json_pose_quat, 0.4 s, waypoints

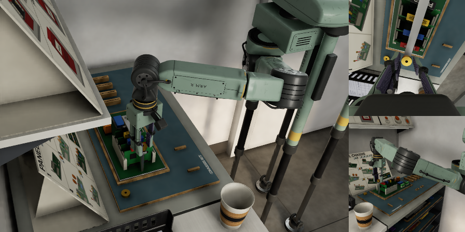R 717 161 136, 0 0 -100, -96 -26 0, 31. Base. Camera 1024 915 932, -36 -68 -64, -91 41 8
{"arm": {"position": [0.717, 0.161, 0.136], "rotation": [0.001, -0.795, 0.607, -0.001], "gripper": 0.031}, "base": [0.000, 0.000, 0.000]}

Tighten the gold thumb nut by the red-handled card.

{"arm": {"position": [0.716, 0.160, 0.136], "rotation": [-0.002, -0.930, 0.367, -0.002], "gripper": 0.000}}
